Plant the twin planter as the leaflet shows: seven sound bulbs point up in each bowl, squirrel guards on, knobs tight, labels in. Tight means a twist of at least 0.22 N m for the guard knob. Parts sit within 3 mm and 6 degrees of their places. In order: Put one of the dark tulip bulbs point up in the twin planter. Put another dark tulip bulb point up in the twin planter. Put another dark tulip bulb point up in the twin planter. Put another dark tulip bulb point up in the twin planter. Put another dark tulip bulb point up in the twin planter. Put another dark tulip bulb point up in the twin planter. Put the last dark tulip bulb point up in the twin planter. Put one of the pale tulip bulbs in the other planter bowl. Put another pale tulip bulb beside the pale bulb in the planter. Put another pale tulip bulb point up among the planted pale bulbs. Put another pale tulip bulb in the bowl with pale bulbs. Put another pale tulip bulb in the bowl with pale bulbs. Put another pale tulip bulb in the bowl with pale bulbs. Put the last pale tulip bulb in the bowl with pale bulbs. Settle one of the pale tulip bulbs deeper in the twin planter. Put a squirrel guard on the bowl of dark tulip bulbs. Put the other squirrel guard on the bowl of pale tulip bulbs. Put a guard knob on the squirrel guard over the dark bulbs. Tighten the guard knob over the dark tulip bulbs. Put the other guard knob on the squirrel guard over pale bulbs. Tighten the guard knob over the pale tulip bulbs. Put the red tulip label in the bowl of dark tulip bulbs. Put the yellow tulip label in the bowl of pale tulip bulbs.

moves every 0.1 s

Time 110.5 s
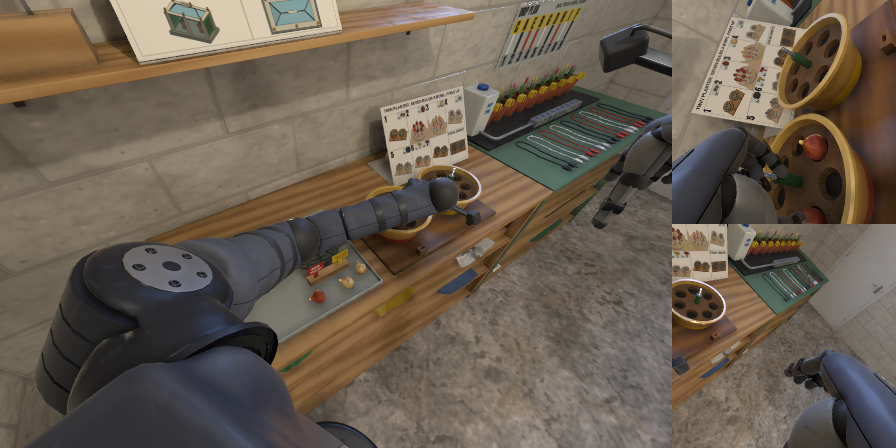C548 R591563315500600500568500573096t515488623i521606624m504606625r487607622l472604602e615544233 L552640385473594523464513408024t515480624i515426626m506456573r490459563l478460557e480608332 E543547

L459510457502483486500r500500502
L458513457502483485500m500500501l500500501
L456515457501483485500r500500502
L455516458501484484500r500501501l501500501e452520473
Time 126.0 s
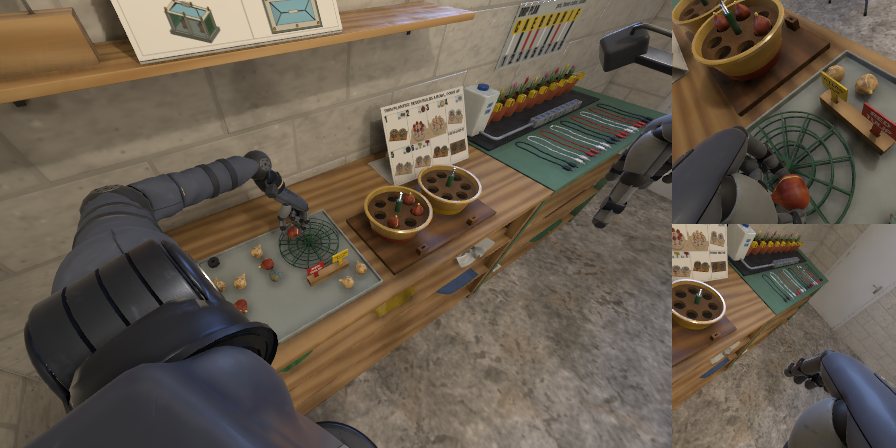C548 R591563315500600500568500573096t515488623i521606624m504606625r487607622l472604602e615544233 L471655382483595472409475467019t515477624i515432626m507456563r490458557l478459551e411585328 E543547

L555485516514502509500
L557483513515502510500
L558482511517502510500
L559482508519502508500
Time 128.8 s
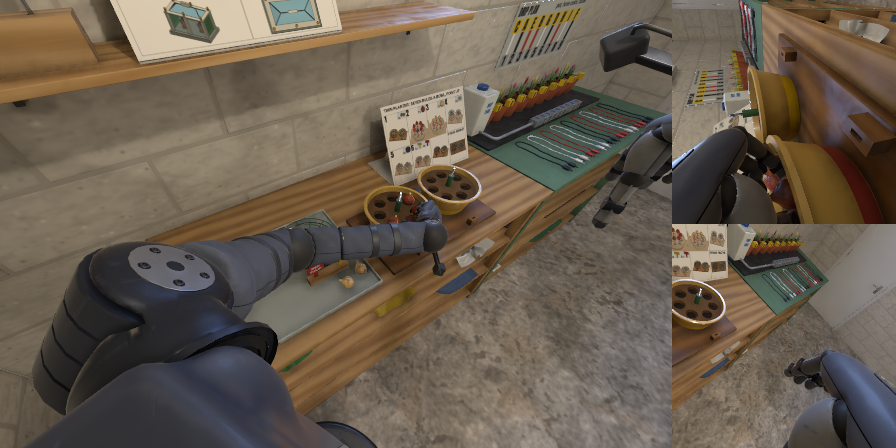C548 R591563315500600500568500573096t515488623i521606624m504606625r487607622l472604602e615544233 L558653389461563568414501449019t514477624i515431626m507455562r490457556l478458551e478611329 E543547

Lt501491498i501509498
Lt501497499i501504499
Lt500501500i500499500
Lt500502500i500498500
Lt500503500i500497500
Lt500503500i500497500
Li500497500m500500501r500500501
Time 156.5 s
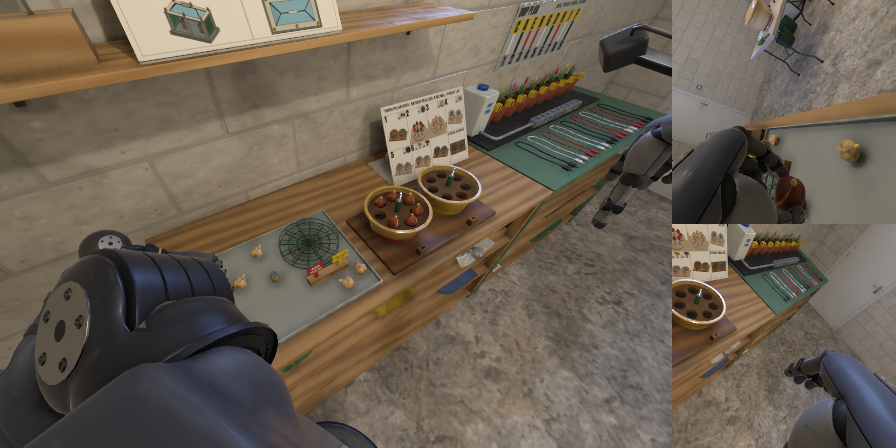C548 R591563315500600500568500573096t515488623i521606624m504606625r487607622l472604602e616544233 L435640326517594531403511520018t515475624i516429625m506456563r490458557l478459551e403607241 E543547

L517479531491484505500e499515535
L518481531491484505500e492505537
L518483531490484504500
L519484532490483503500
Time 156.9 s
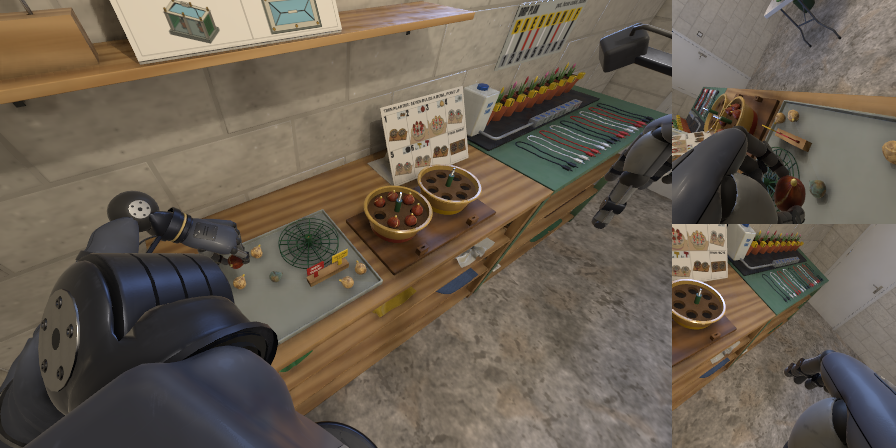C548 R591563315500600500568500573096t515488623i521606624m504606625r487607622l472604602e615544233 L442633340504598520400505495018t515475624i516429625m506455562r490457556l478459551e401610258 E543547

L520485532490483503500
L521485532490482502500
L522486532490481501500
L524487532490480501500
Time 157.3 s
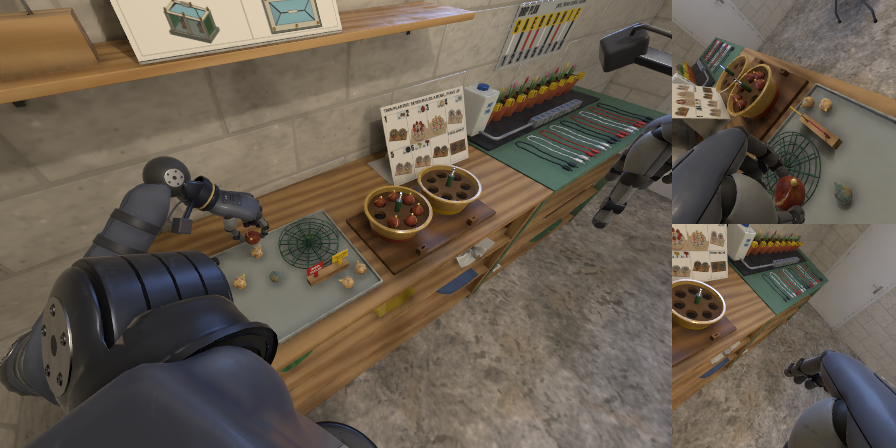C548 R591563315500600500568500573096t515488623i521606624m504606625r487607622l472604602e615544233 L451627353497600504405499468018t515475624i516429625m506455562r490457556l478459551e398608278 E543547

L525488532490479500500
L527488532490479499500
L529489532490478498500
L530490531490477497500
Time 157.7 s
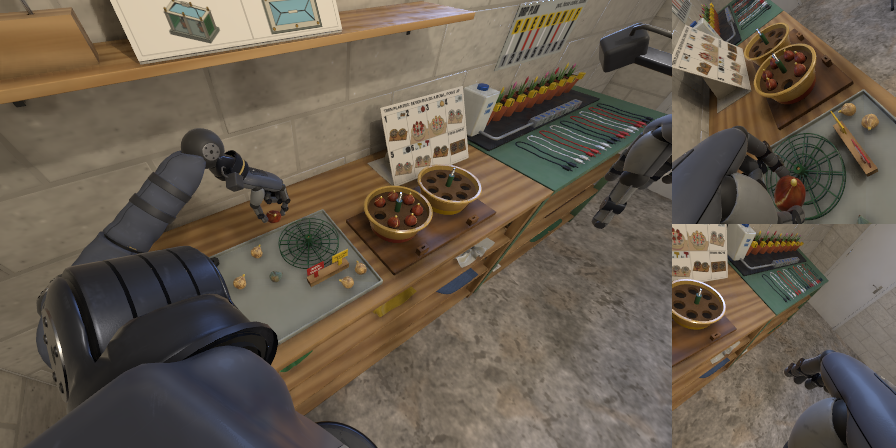C548 R591563315500600500568500573096t515488623i521606624m504606625r487607622l472604602e615544233 L463622366500599487420492440018t515475624i516429625m506455562r490457556l478459551e400602298 E543547

L531492529491476496500
L532493527492476496500
L533495525493477495500
L533496523494477494500
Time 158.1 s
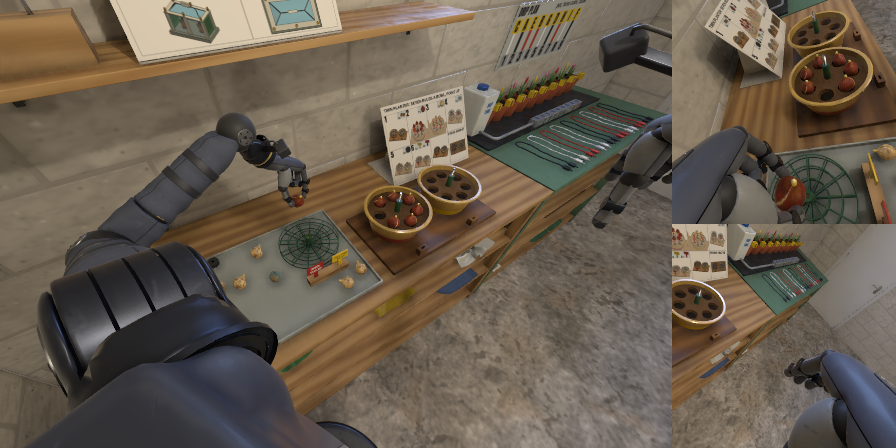C548 R591563315500600500568500573096t515488623i521606624m504606625r487607622l472604602e615544233 L477619378512597477444487418018t515475624i515429625m506455562r490457556l478459551e404596313 E543547

L533498520495477493500
L534499517496478493500
L534501514497479493500
L534502513498479492500
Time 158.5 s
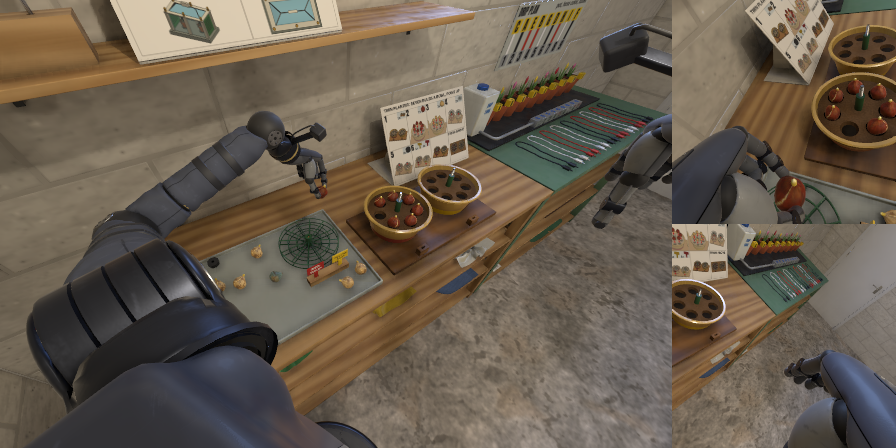C548 R591563315500600500568500573096t515488623i521606624m504606625r487607622l472604602e615544233 L492619385528593478472486405018t515475624i515429625m506455562r490457556l478459551e410594322 E543547

L536505512499478492500
L538507512501476492500
L541509511502475492500
L543511509503475491500
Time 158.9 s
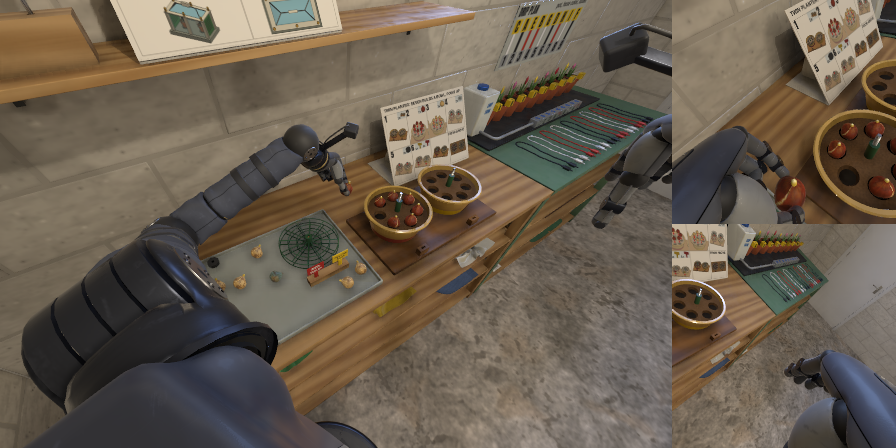C548 R591563315500600500568500573096t515488623i521606624m504606625r487607622l472604602e615544233 L509622391545589492505488401018t515475624i515429625m506455562r490457556l478459551e423602326 E543547

L542515508505476492500
L539519507507477493500
L536523505508477494500
L532528504508478495500
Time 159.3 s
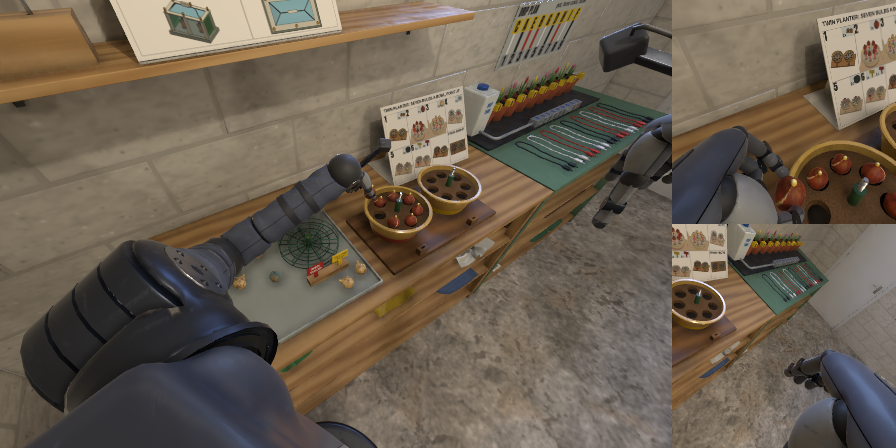C548 R591563315500600500568500573096t515488623i521606624m504606625r487607622l472604602e615544233 L525630395552584517537496407018t515475624i515429625m506455562r490457556l478459551e442615324 E543547

L527534503508480495500
L522539502508482496500
L514539501506486497500
L506533500504491498500t499490498
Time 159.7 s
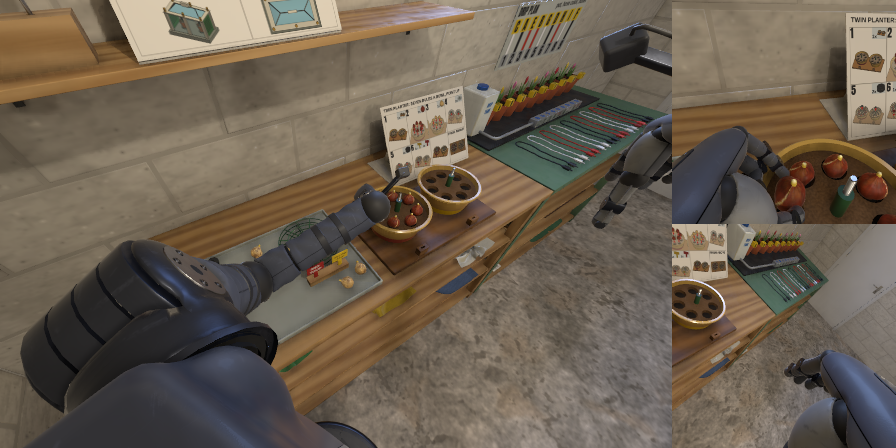C548 R591563315500600500568500573096t515488623i521606624m504606625r487607622l472604602e615544233 L534645397550578537558502418018t515475624i515429625m506455562r490457556l478459551e456624316 E543547

L501520499502495499500
hold
hold
Lt502490498
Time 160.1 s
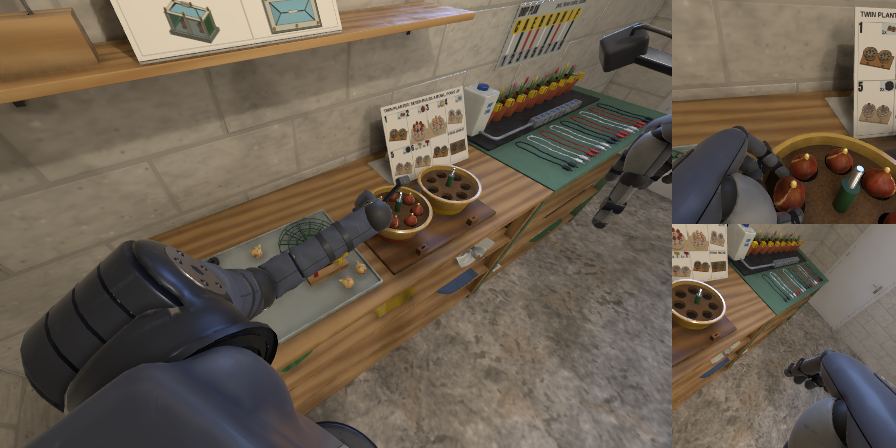C548 R591563315500600500568500573096t515488623i521606624m504606625r487607622l472604602e615544233 L534649397550577539560502420018t514475624i516429625m506455562r490457556l478459551e458626314 E543547

L500501500
L500505500499496499500
L500508499498493497500
L500509499499495498500
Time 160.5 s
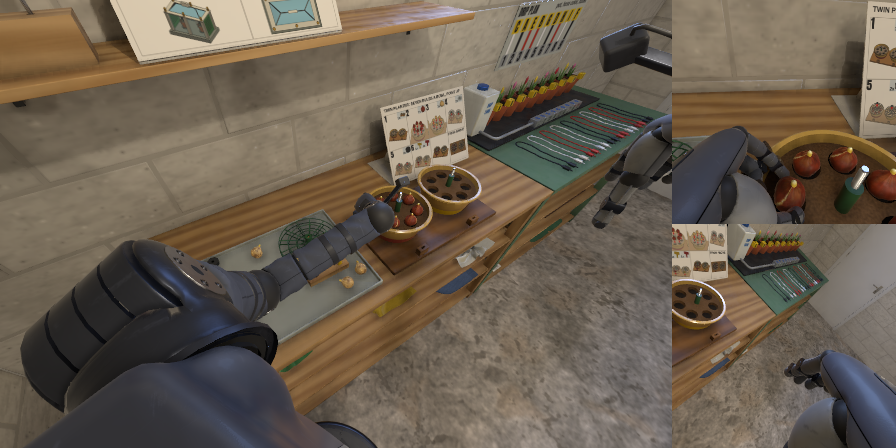C548 R591563315500600500568500573096t515488623i521606624m504606625r487607622l472604602e615544233 L534651397549577541565499424018t514475624i516429625m506455562r490457556l478459551e460627313 E543547

L500509500
hold
L499502500
hold
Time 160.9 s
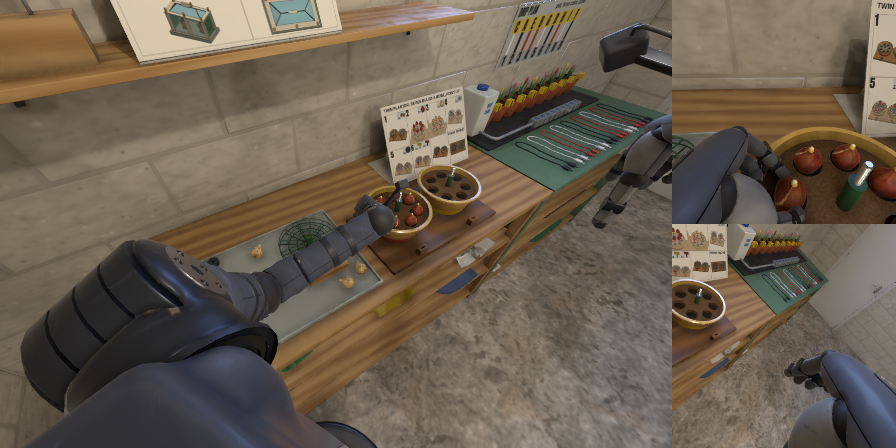C548 R591563315500600500568500573096t515488623i521606624m504606625r487607622l472604602e615544233 L534652397549577542565500424018t515475624i516430625m506455562r490457556l478459551e461627312 E543547

hold
Lt500492498i500508498
Lt500497500i500503500
Lt500501500i500499500
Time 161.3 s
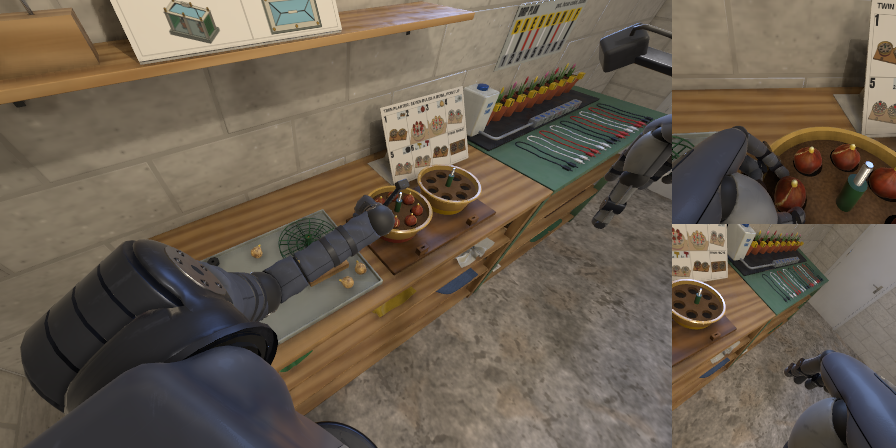C548 R591563315500600500568500573096t515488623i521606624m504606625r487607622l472604602e615544233 L534652397549577542565500424019t515476624i515429625m506455562r490457556l478459551e461627312 E543547

Lt500502500i500498500
Lt500502500i500498500
hold
L500498500i500499500
L500488500
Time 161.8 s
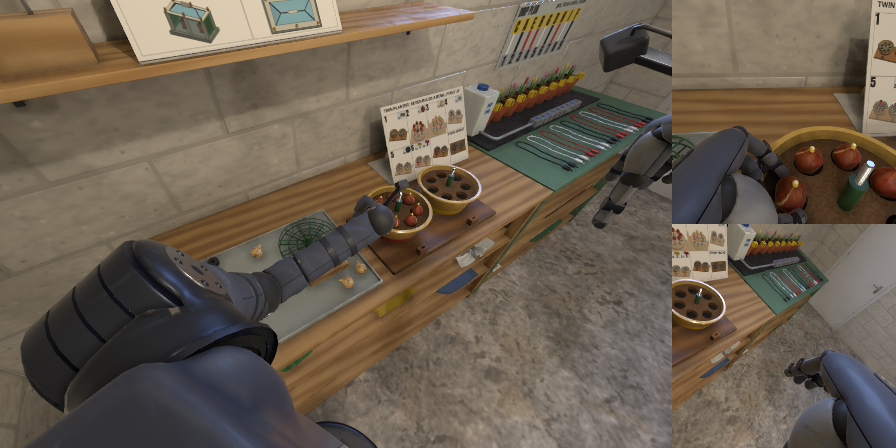C548 R591563315500600500568500573096t515488623i521606624m504606625r487607622l472604602e615544233 L534653397549577541565500424022t516478624i515427625m506455562r490457556l478459551e461627312 E543547

L500475500t499502500m500501502r500501501l500501501e499495508
L500463500m500501506r500500503l501502503e500492511
L500458500r500502506l501502505e503492512
L500461500t500501500m500500506r500501503e505492511
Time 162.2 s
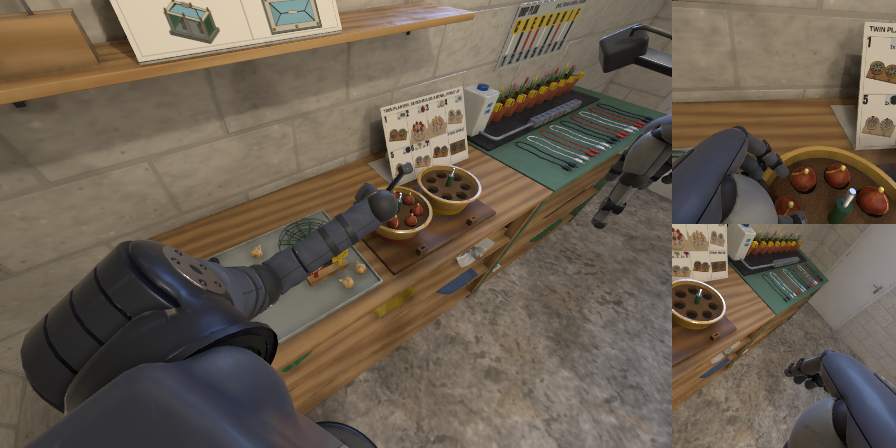C548 R591563315500600500568500573096t515488623i521606624m504606625r487607622l472604602e615544233 L534639397549577542565500424023t515480624i515427625m506456567r490458559l479461554e461625316 E543547

L500470500m500500506r500503504e504494509
L501483501r500502504l500499503
L500494500m500500503l500500504
Ll500500503
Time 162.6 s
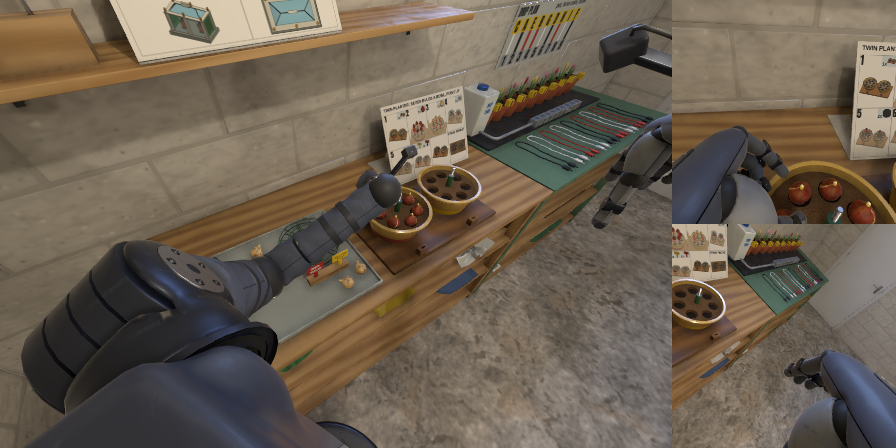C548 R591563315500600500568500573096t515488623i521606624m504606625r487607622l472604602e615544233 L534630397549577541565500424024t515480624i515427625m506456573r490461564l479461558e462623319 E543547

L500500500r500499501
Lr500499501 B500500499
B500500490
B500500473
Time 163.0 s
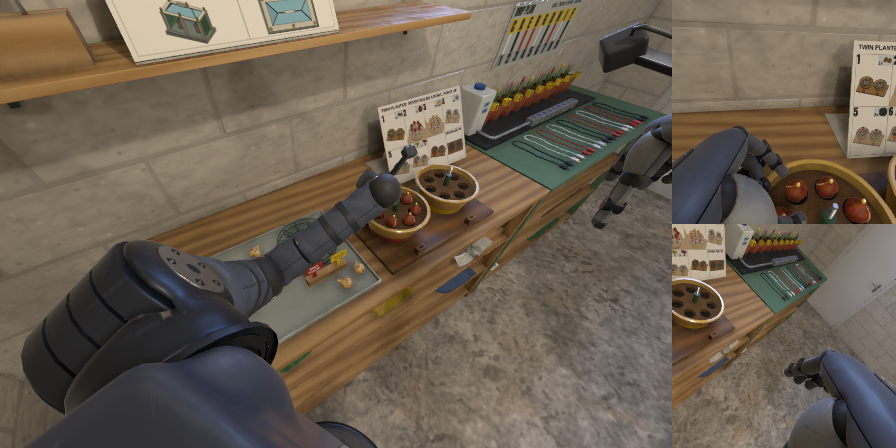C548 R591563314500600500568500573096t515488623i521606624m504606625r487607622l472604602e616544234 L534631397549577541565499424024t515480624i515426625m506456574r490460566l478461559e462623318 E543547

L502500499 B500500455
R503500497 L503499498500500500500 B500500443
B500500439
L502499498 B500500443
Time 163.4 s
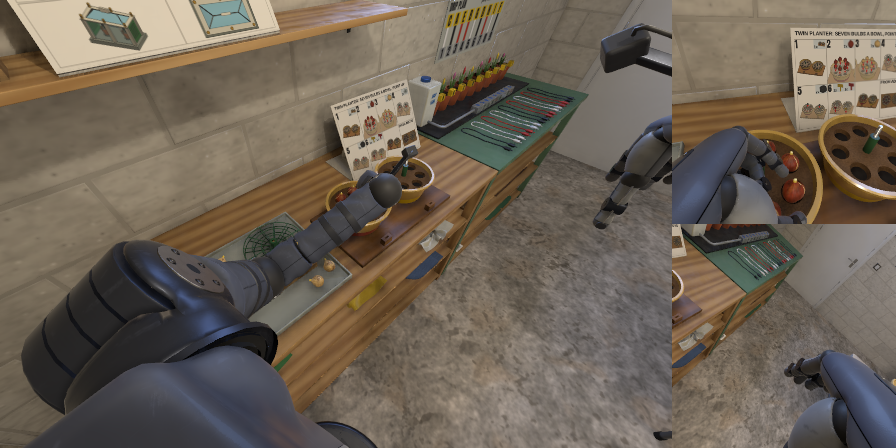C548 R591563314500600500568500573096t515488623i521606624m504606625r487607622l472604602e615544236 L534630397549577541565499424024t515480624i515426625m506456574r490460566l478461559e460623318 E543547

B500500453
L497500501 B500500469
B501500487
R498500502 L496500502 B506500499
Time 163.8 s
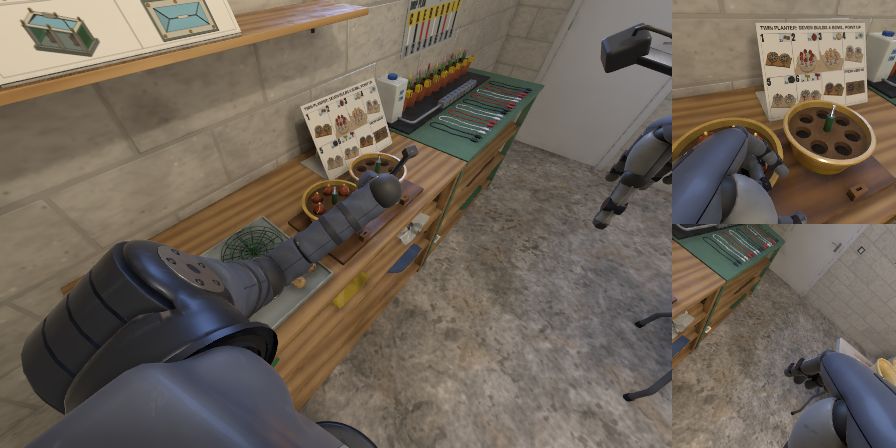C548 R591563314500600500568500573096t515488623i521606624m504606625r487607622l472604602e615544233 L534630397549577541565499424024t515480624i515426625m506456574r490460566l478461559e462623319 E543547

B514500502
B523500500
B531500498
B539500497
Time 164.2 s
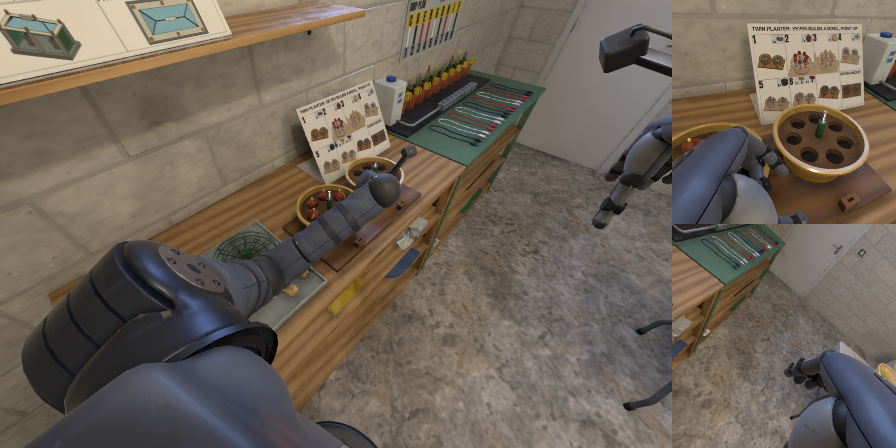C548 R591563315500600500568500573096t515488623i521606624m504606625r487607622l472604602e614544232 L534630397549577541565499424024t515480624i515426625m506456574r490460566l478461559e461623317 E543547

B547500497
B553500498
L501501501 B558500499
B563500499
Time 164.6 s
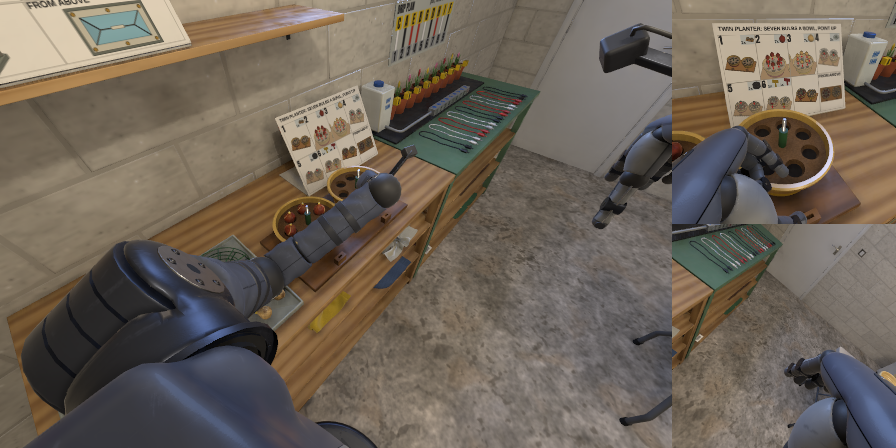C548 R591563315500600500568500573096t515488623i521606624m504606625r487607622l472604602e613544231 L534630397549577541565499424024t515480624i515426625m506456574r490460566l478461559e460623316 E543547

B566500499
B567500499
B568500499
B567500500
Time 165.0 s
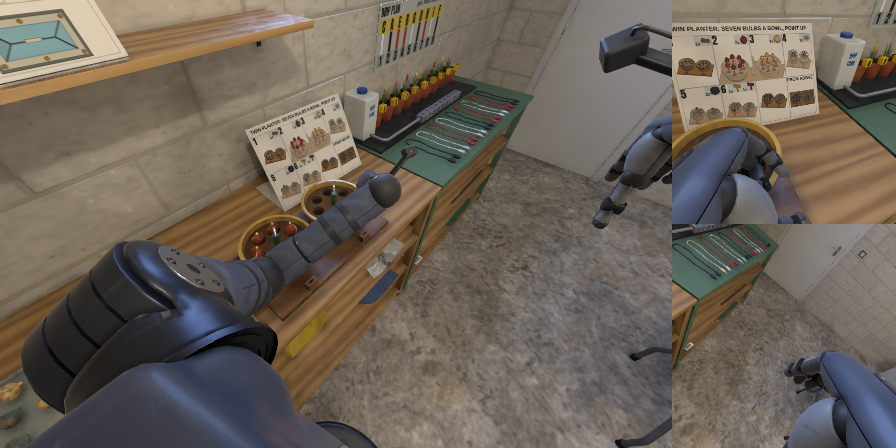C548 R591563314500600500568500573096t515488623i521606624m504606625r487607622l472604602e613544230 L534630397549577541565499424024t515480624i515426625m506456574r490460566l478461559e459623316 E543547

B565500500
B562500500
B557500499
R499499499 B551500500
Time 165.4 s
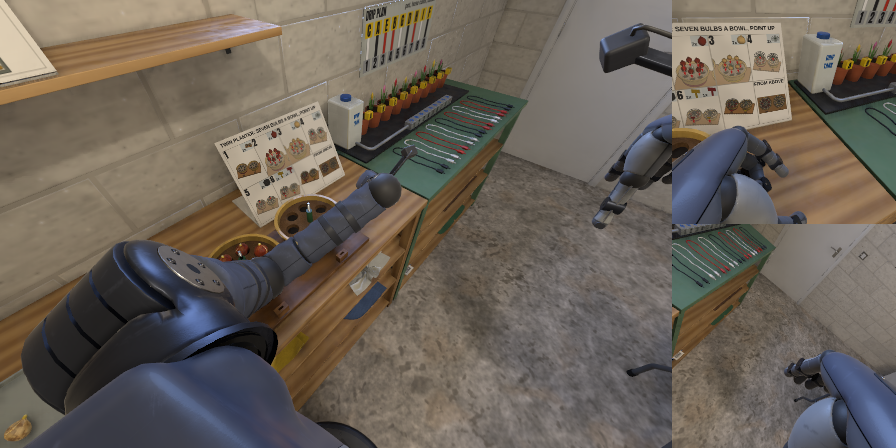C548 R591563314500600500568500573096t515488623i521606624m504606625r487607622l472604602e613544230 L534631397549577541565499424024t515480624i515426625m506456574r490460566l478461559e460623316 E543547

B545500500
B538500500
B529500500
B520500500
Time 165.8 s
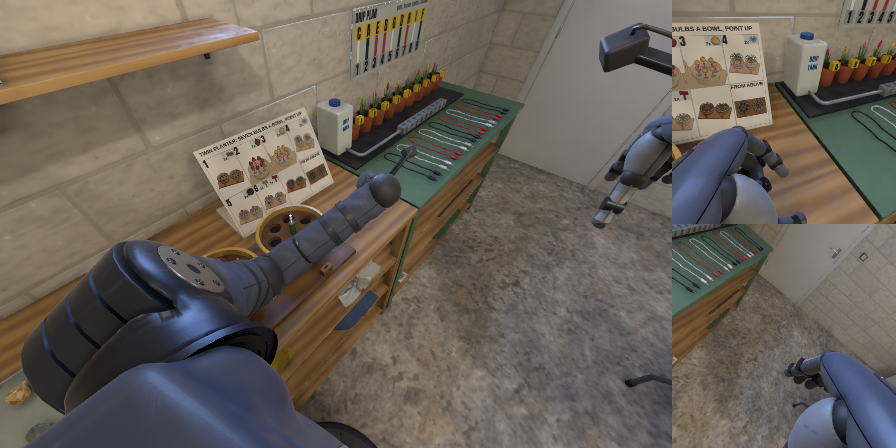C548 R591563314500600500568501573096t515488623i521606624m504606625r487607622l472604602e614544231 L534631397549577541565499424024t515480624i515426625m506456574r490460566l478461559e461623317 E543547

B512500500
B504500502
B500500510
B499500523
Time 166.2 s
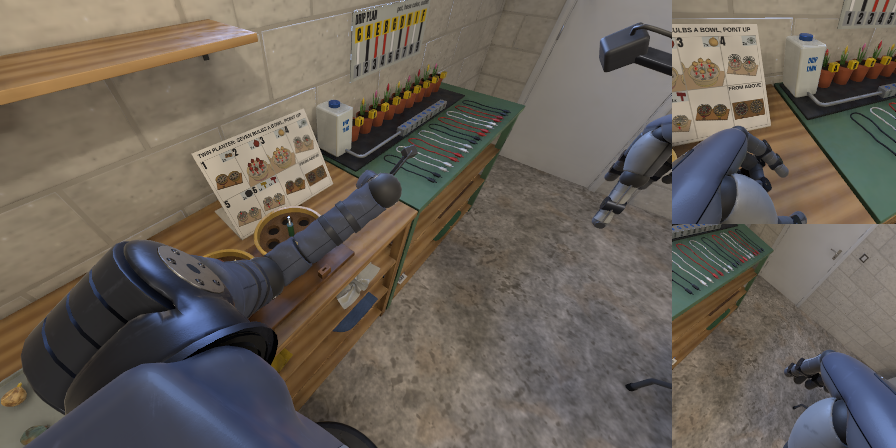C548 R591563315500600500568500573096t515488623i521606624m504606625r487607622l472604602e615544233 L534630397549577541565500424024t515480624i515426625m506456574r490460566l478461559e463623319 E543547

L498500500 B500500535
R498501503 L498502502 B500500545
B500500554
L498500501 B500500562
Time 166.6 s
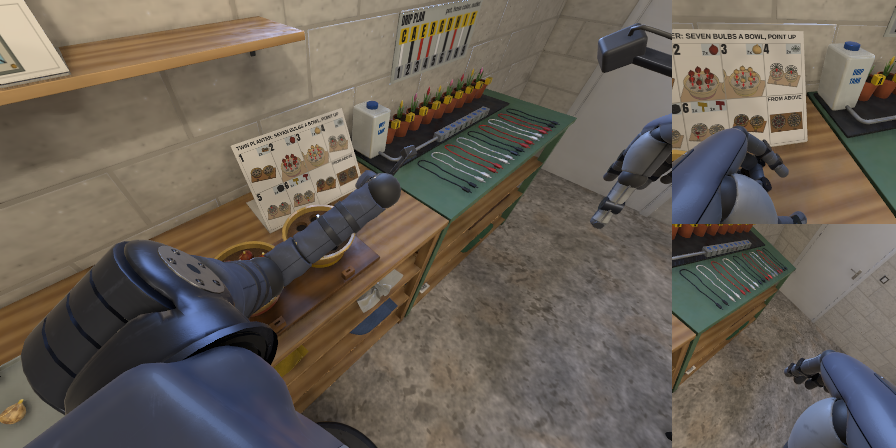C548 R590563315500600500568500573096t515488623i521606624m504606625r487607622l472604602e615544230 L533631397549577541565499424024t515480624i515426625m506456574r490460566l478461559e464623319 E543547

B500500568
R498499500 L498499499500499500500 B499500573
B499500577
B500500579
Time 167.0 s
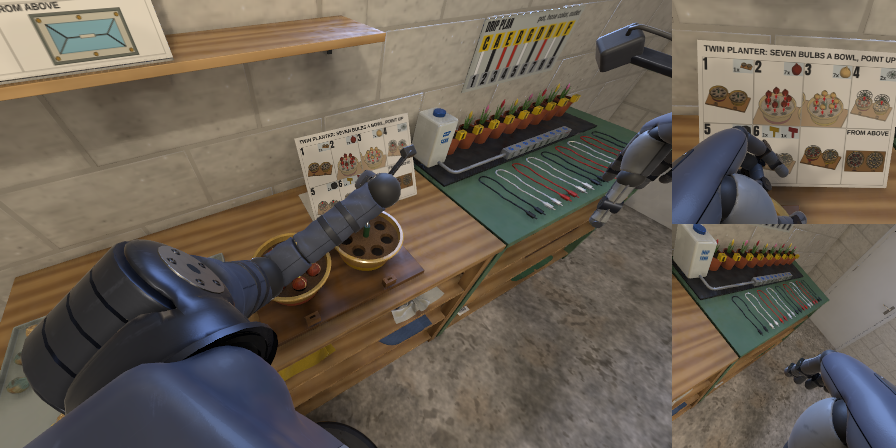C548 R590563315500600500568500573096t515488623i521606624m504606625r487607622l472604602e615544230 L533630397548577542566499425024t515480624i515426625m506456574r490460566l478461559e465623319 E543547

B500500580
B500500578
B500500574
B500500569
